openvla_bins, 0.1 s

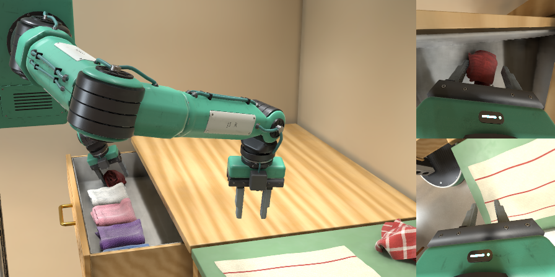R 90 153 1274, -6 90 44, 100 2 9, 40. L -345 141 2261, 33 75 57, 94 -32 -13, 79. Base. Camera 846, 0 -95 -30

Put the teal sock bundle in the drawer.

128 128 128 128 128 128 94 126 126 126 128 128 128 182 128 128 128
